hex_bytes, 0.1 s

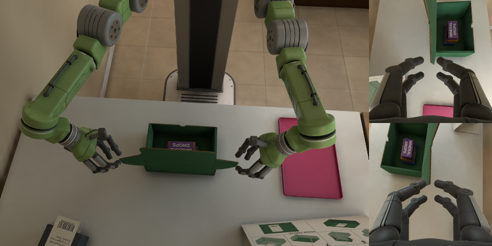R -222 871 294, 52 85 -11, 7 -17 -98, 15, tips 19 -15 146, 18 15 145, -18 16 145, -18 -15 145. L 168 870 282, -54 84 -4, 6 8 99, 25, tips 18 20 147, 18 -21 147, -18 -22 146, -18 22 147. Base. Camera 1932, -1 90 43, 100 1 0

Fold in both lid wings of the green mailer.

82A7F584B800800800E488007B482580085582280085A82A80079E82B82180B845800800800D858007E87FA80081D7FA8008138008007E5800800800800
